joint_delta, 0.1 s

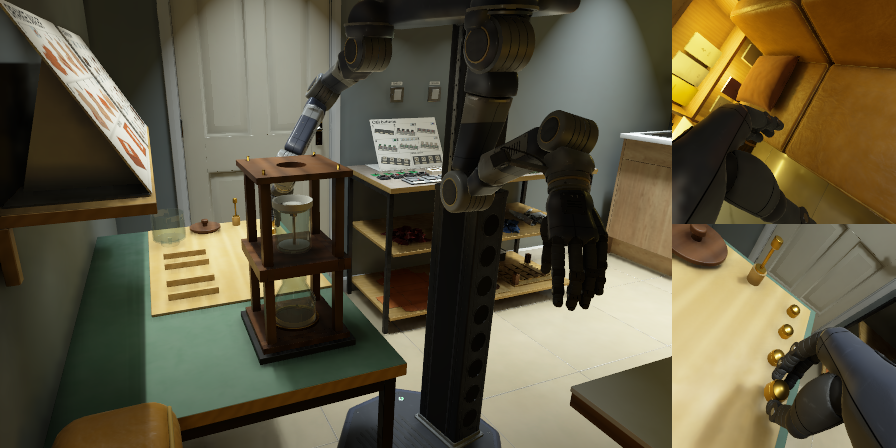R joints 93 64 -140 94 22 -77 145, 239 -473 74, 0 0 -100, -23 -97 0, 19, tips 15 30 124, 23 64 125, 6 63 125, -10 41 58, -22 41 52. L joints 84 -6 -8 123 17 -84 -27, 223 480 238, 0 0 -100, -70 -72 0, 96, tips 15 12 123, 21 -106 124, 4 -106 125, -13 -107 122, -28 -104 102. Torso joints 765. Base. Camera 853 857 547, -51 -80 -32, -85 53 0

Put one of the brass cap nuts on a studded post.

R479535505595488459479485t501513497i499492498m500494498r499501499l500500499 L500499500499500502500500 B500500500
